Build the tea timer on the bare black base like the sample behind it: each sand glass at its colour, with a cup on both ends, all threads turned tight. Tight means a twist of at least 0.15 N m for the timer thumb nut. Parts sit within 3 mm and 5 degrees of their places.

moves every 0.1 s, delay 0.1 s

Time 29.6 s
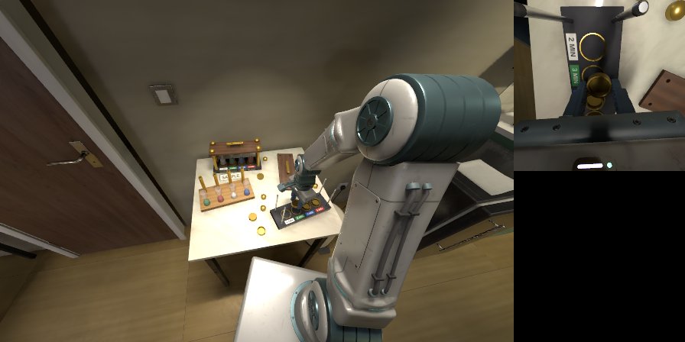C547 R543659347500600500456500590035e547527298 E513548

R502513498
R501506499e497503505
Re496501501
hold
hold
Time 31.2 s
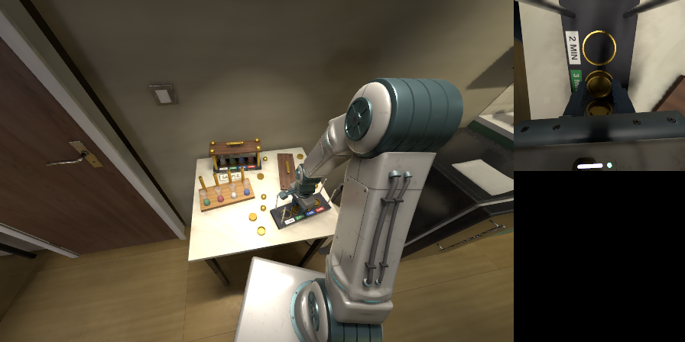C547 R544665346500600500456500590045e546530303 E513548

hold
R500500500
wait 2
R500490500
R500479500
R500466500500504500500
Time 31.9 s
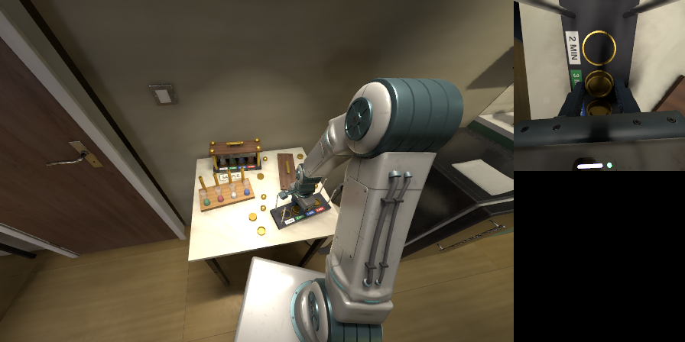C547 R544663346500600500456500590044e546528299 E513548

R499458499500509500504
R495452497500516500500
R490450494500520500500
R482452491500524500500
R475456487500526500500
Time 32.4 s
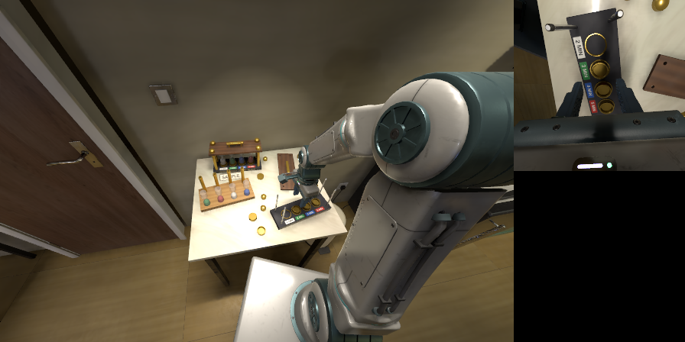C547 R541640345500600500478500598048e544521278 E513548

R467464482500528500500
R461474478500530500500
R456486475499531500500
R454497475499531500500
R457511476500531500500
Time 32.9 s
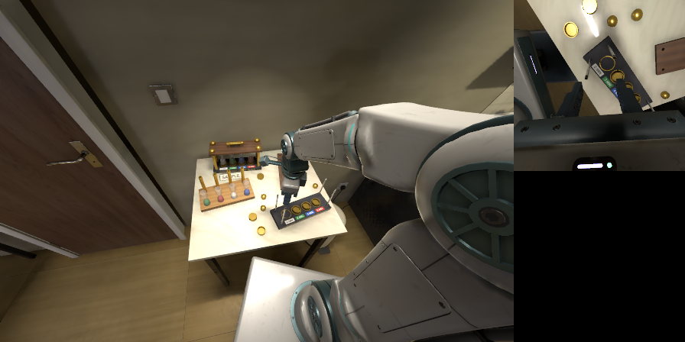C547 R524626335500600501525499597048e543519264 E513548

R462525479500530500500
R471538484500530500500
R480547489500529501500
R489552494500526501500
R495552497500524501500
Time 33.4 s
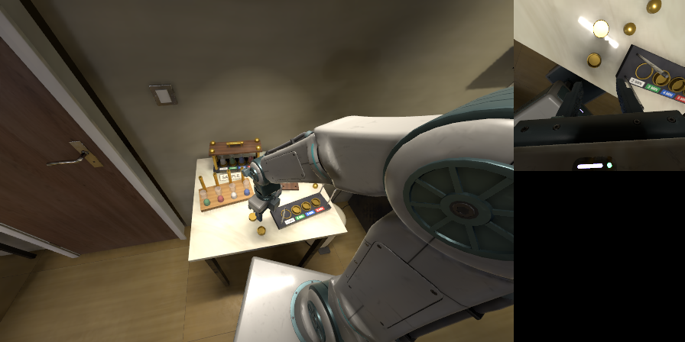C547 R507640326501600500571499571048e539520272 E513548

R498547499500520500500
R499539499500515500500
R500528499500509500500
R501519500
R501509500
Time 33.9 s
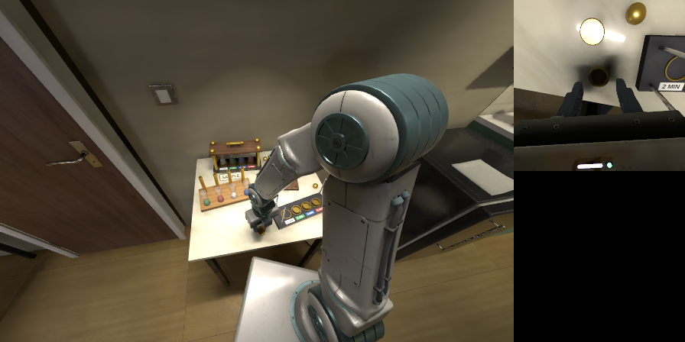C547 R505662325501600500589500545048e531526292 E513548

hold
R500500500
R500500500500501500500
hold
hold
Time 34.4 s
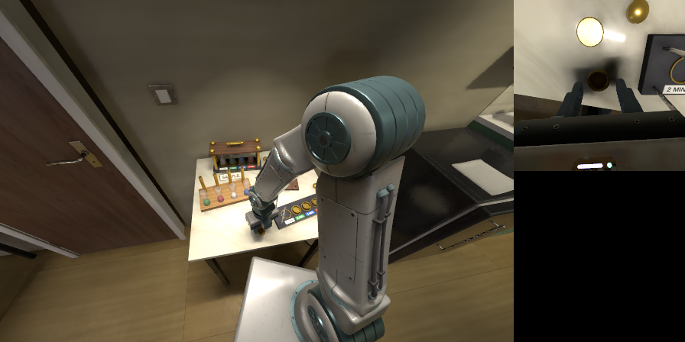C547 R506665325500600500590500544048e529527294 E513548

R500503500
R499508499
R499512499
R500512499
R501509500
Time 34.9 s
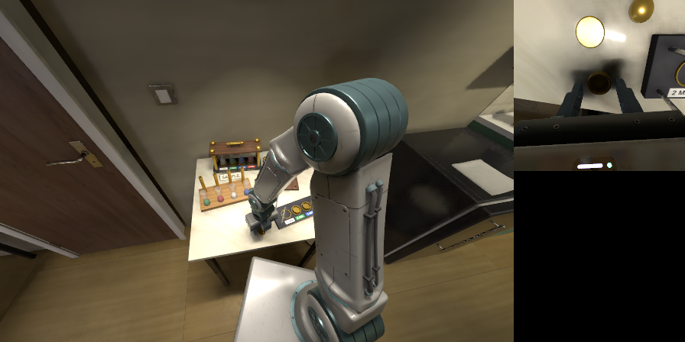C547 R505669324500600500590500544048e527529298 E513548

R501505500
R500502500
hold
hold
R500500500501500501484
hold
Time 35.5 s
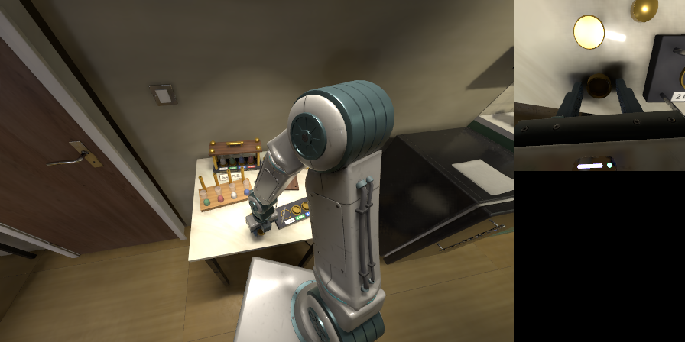C547 R505670325500600500590500544048e526530299 E513548

R500500500500500500500
hold
hold
R500500500500500500497
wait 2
R500490500
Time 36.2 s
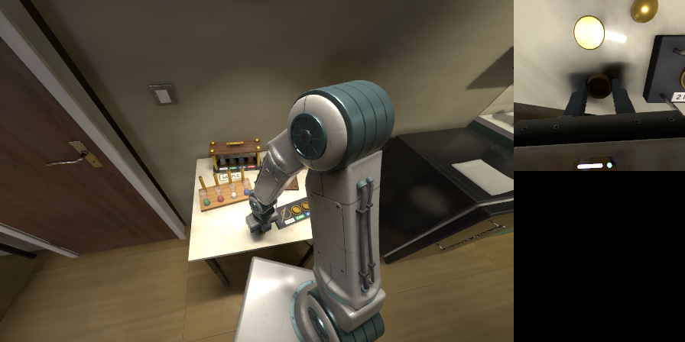C547 R505670325500600500590500544035e526530299 E513548

R500479500500501500500
R501466500500509500500
R502459501500519500500
R504453503500528500500
R507451504500534500500
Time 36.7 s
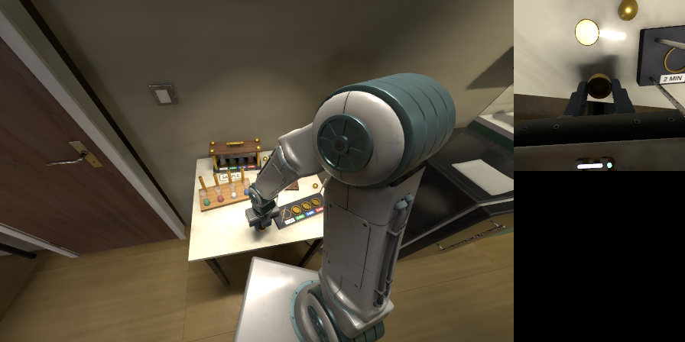C547 R506656325500600500596500527035e534523282 E513548

R509452506500537500500
R512456508500537500500
R516460510500537499500
R519463512500538499500
R523465515500538500500
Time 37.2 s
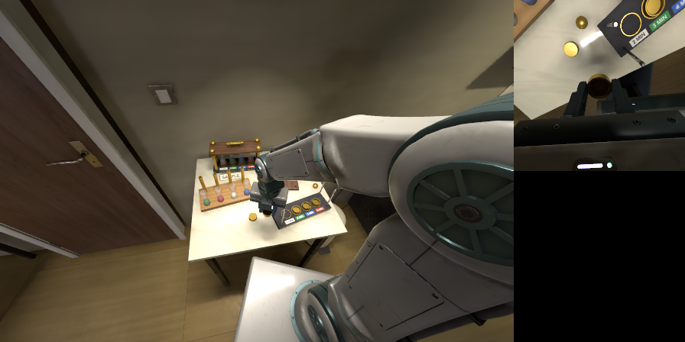C547 R512632329500600500593500463035e542519265 E513548

R528470518500537500500
R534480522500537500500
R536493524500536500500
R530516520500530500500
R521536513500522499500
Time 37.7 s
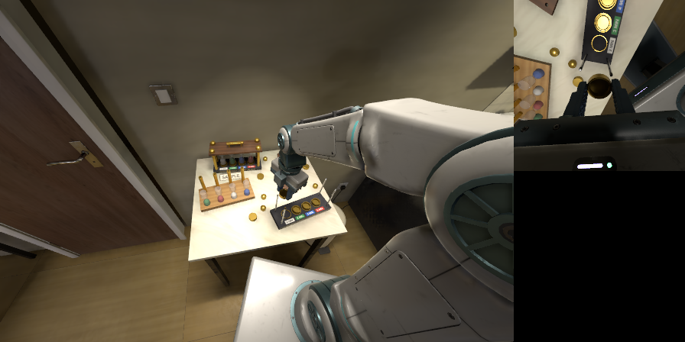C547 R526622338500600500555500417035e544519264 E513548

R512549506500512499500
R505552503
R502553500
R500552500
R500545500
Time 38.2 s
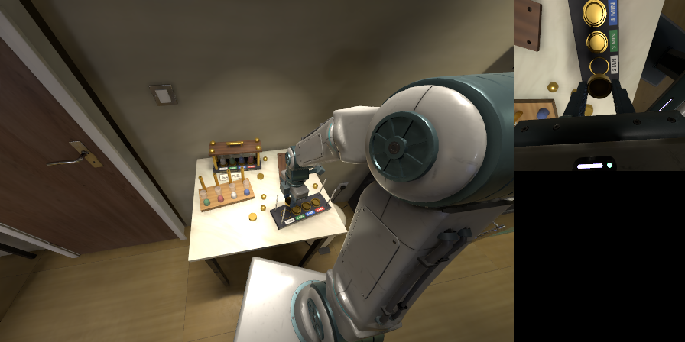C547 R532648342500600500537500407035e540523287 E513548

R500535500
R500523499
R500514499
R500506500
hold
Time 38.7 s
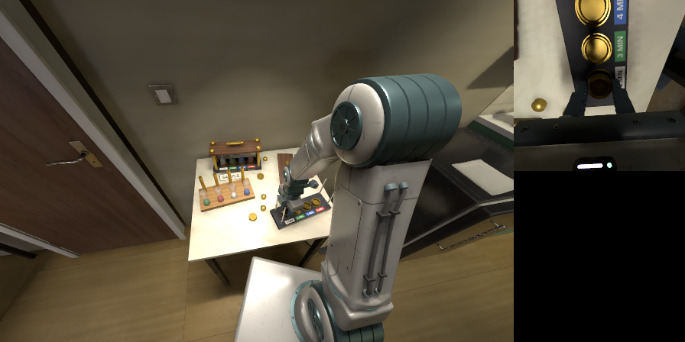C547 R532662342501600500537500407035e538528298 E513548

hold
hold
R500501500
R500503500
R499504500
R499504500
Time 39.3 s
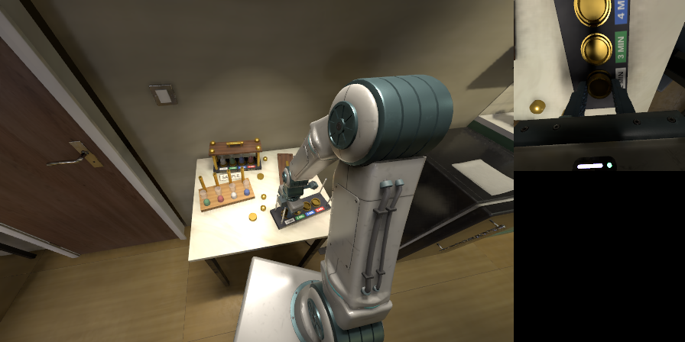C547 R532663342501600500537500407035e538528298 E513548

R500505500
R501505499
R500504499
R500501500
R500500500500500500509
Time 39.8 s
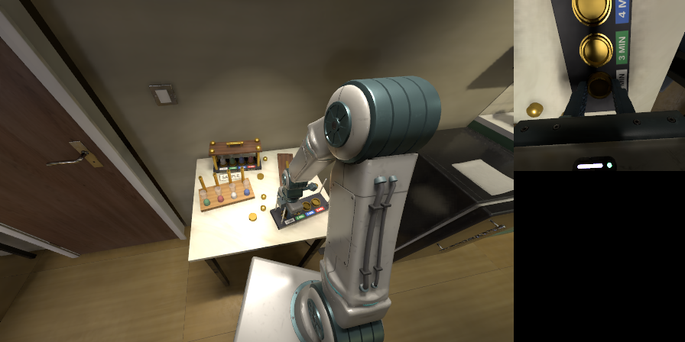C547 R532665342501600500537500407035e538529300 E513548

hold
hold
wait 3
R500490500
R500478500
R500465500
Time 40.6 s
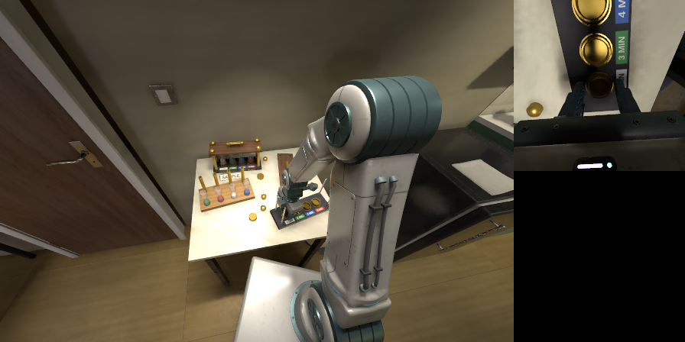C547 R532663341501600500537500407044e538527296 E513548

R500456500
R500449501
R499446500500500500496
R495445502
R489447503
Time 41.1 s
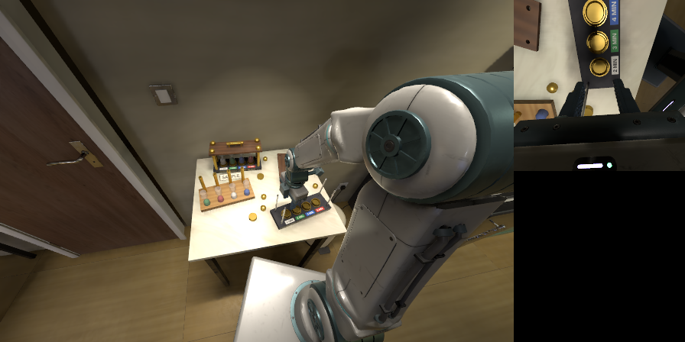C547 R532638342500600501537500407040e542520275 E513548

R477454506
R466464509
R455481512
R449497514
R447510514
